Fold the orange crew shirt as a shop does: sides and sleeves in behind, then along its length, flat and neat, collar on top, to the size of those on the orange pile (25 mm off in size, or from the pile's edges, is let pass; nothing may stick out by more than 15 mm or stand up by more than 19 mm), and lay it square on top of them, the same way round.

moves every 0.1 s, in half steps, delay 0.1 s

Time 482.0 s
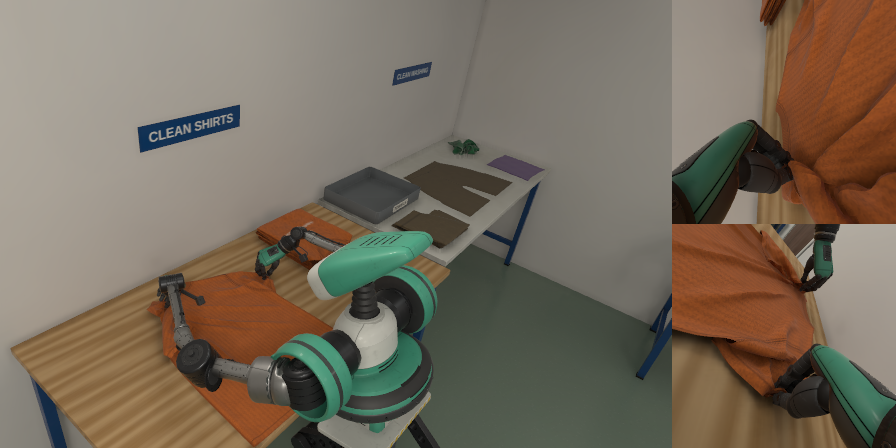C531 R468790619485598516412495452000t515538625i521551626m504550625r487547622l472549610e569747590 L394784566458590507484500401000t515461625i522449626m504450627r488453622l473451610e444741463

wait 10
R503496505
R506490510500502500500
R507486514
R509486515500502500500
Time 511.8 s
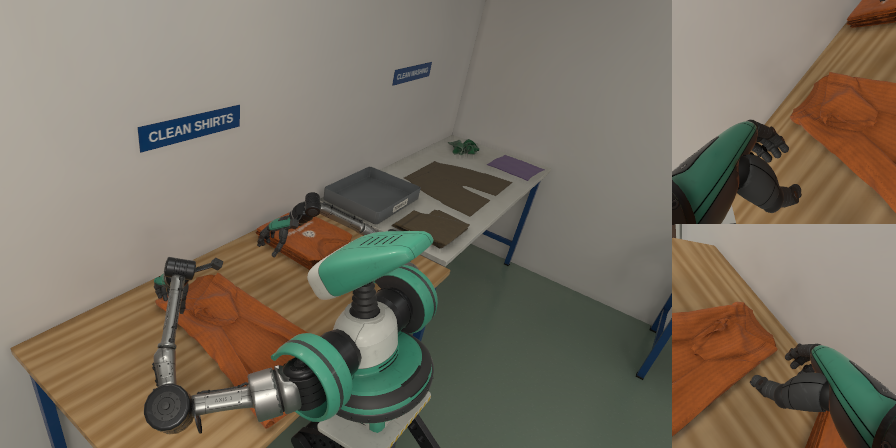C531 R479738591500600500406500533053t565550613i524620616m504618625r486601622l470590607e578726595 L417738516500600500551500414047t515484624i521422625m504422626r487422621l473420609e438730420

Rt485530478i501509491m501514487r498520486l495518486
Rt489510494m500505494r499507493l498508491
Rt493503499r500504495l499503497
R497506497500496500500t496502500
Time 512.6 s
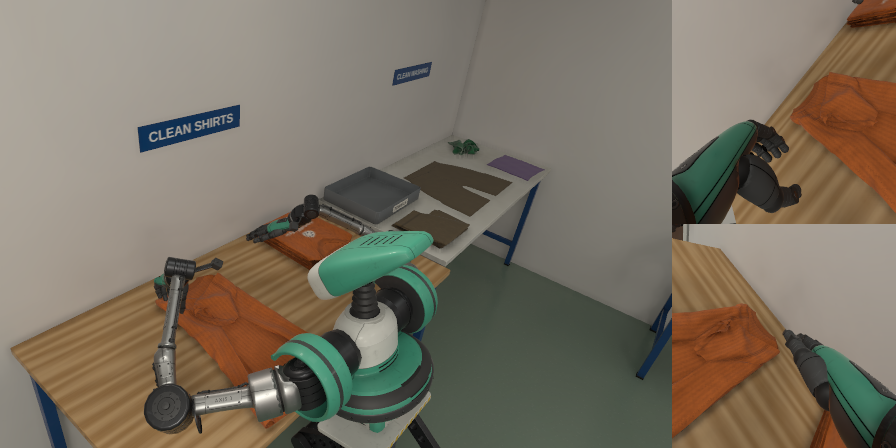C531 R477740590498600501404498529030t556604574i527643597m504654602r483644598l460623585e577727595 L417738516500600500551500414047t515484624i521422625m504422626r487422621l473420609e438730420

R475532485500484506500
R471536484502484507500
R469538484502482509500
R468542481501482511500
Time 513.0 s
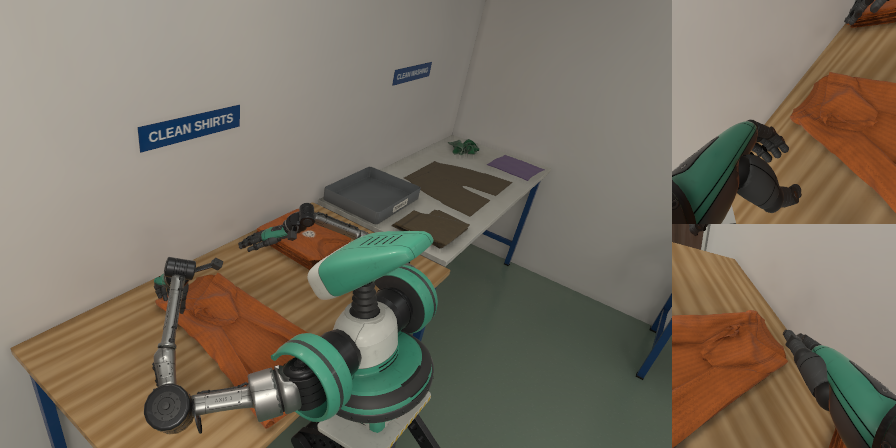C531 R471747587494600501402494519030t556604574i527643597m504654602r483645597l460623585e576731594 L417738516500600500551500414047t515484624i521422625m504422626r487422621l473420609e438730420

R466546481501480511500
R462548480501478511500
R460550479501478511500
R458552477499478512500
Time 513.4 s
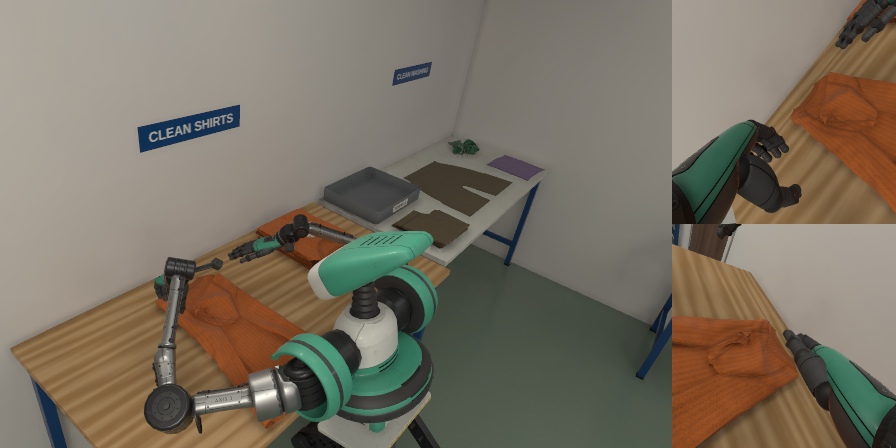C531 R464756583487599501401487504030t556604574i527643597m504654602r483645597l460623585e574736593 L417738516500600500551500414047t515484624i521422625m504422626r487422621l473420609e438730420

R460554477499476512500
R458554477499476512500e482526491
R458552479499476512500
R460550479499478512500
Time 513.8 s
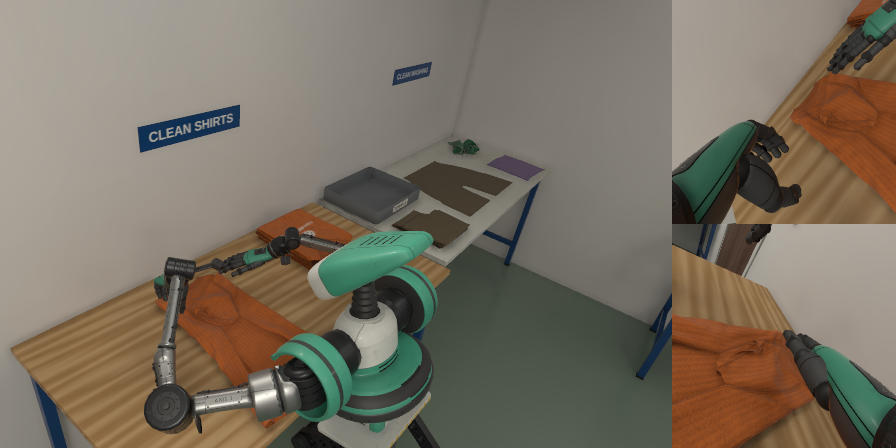C531 R456767578480598497403480488030t556604574i527643597m504654602r483645597l460623585e570742591 L417738516500600500551500414047t515484624i521422625m504422626r487422621l473420609e438730420

R462550480499478512500
R464546480497480512500
R465544483497480510500
R469540484497482510500
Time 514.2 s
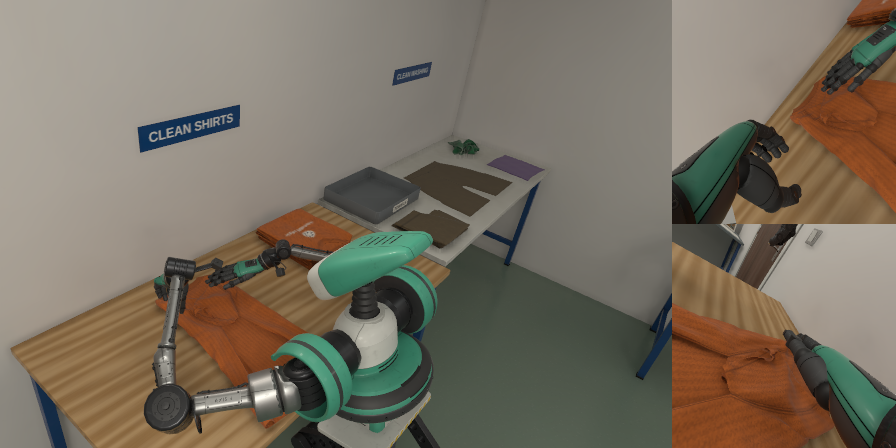C531 R447777574473596492408472473030t556604574i527643597m504654602r483645597l460623585e565748588 L417738516500600500551500414047t515484624i521422625m504422626r487422621l473420609e438730420

R471538484498484508500
R473534485498484508500
R474532487498486508500
R476530488497488505500
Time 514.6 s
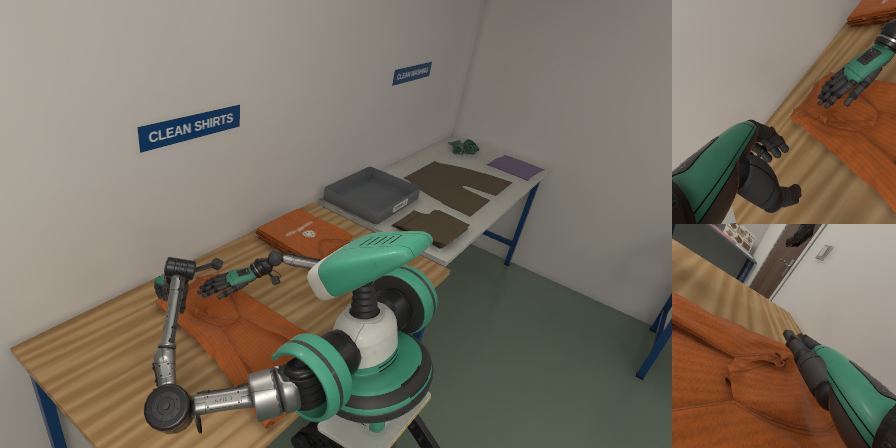C531 R441785570469594487414467462030t556604574i527643597m504654602r483645597l460623585e559753584 L417738516500600500551500414047t515484624i521422625m504422626r487422621l473420609e438730420

R478528488497488505500
R484530492499490504500
R492534498
R498534499
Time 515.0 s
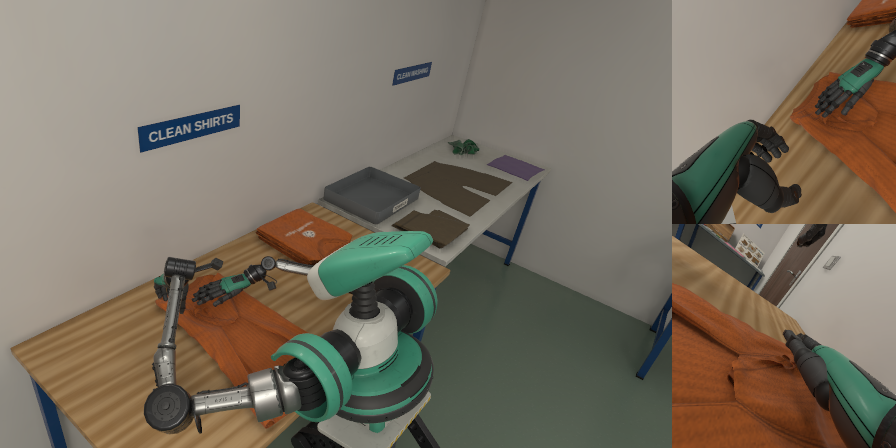C531 R437791568467593482418463456030t556604574i527643597m504654602r483645597l460623585e553757580 L417738516500600500551500414047t515484624i521422625m504422626r487422621l473420609e438730420

R500534500
R500530500
R502526501e501504496
R502522501e501502498
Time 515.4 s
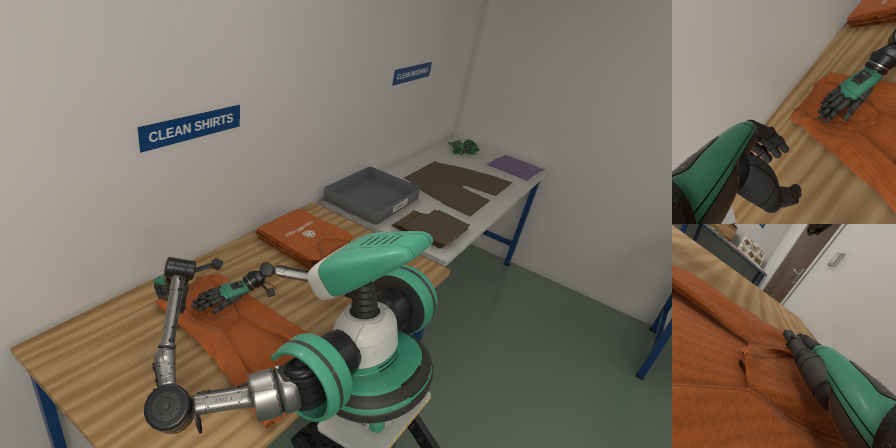C531 R436798568467593482419463455030t556604574i527643597m504654602r483645597l460623585e553759578 L417738516500600500551500414047t515484624i521422625m504422626r487422621l473420609e438730420

R500516500
R501512498
R500506500
R500504500
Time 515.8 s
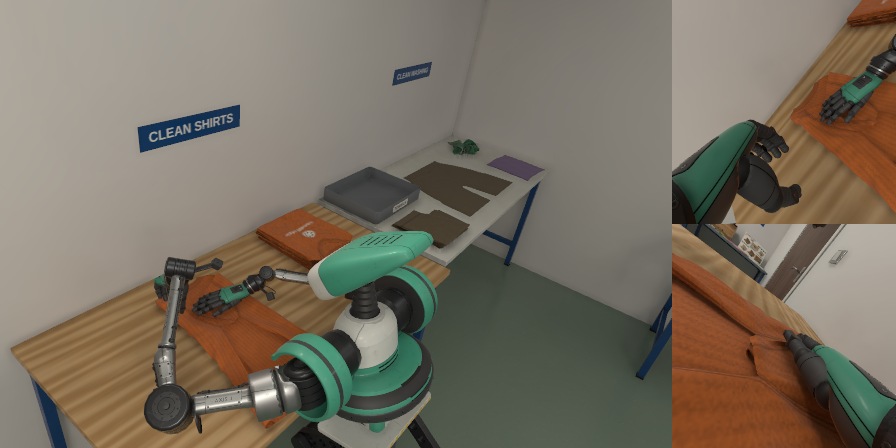C531 R436802568467593482419463455030t556604574i527643597m504654602r483645597l460623585e552760577 L417738516500600500551500414047t515484624i521422625m504422626r487422621l473420609e438730420

hold
hold
hold
R500502500499500502500
R500504500
